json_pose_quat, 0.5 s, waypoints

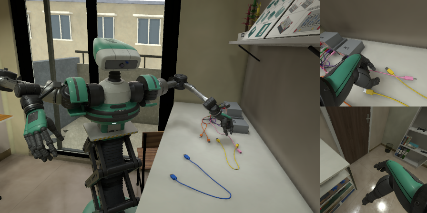R 416 -336 215, 15 44 -88, 94 -34 -1, 96, tips 15 -12 123, 21 106 124, 4 106 125, -13 107 122, -28 104 102. L 365 595 68, 37 3 -93, 10 -100 0, 13, tips 15 -27 125, 16 -67 126, 6 -44 74, -10 -40 66, -21 -39 59. Base. Camera 1141 -395 568, -81 51 -29, 52 85 5
{"right": {"position": [0.416, -0.336, 0.215], "rotation": [0.144, -0.795, -0.557, -0.194], "gripper": 0.096, "thumb": [0.015, -0.012, 0.123], "index": [0.021, 0.106, 0.124], "middle": [0.004, 0.106, 0.125], "ring": [-0.013, 0.107, 0.122], "little": [-0.028, 0.104, 0.102]}, "left": {"position": [0.365, 0.595, 0.068], "rotation": [0.008, -0.980, -0.047, -0.191], "gripper": 0.013, "thumb": [0.015, -0.027, 0.125], "index": [0.016, -0.067, 0.126], "middle": [0.006, -0.044, 0.074], "ring": [-0.010, -0.040, 0.066], "little": [-0.021, -0.039, 0.059]}, "base": [0.000, 0.000, 0.000]}

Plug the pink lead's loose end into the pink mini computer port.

{"left": {"position": [0.451, 0.575, 0.061], "rotation": [-0.035, -0.957, 0.125, -0.260], "thumb": [0.015, -0.028, 0.124], "index": [0.015, -0.067, 0.126], "little": [-0.022, -0.039, 0.059]}}
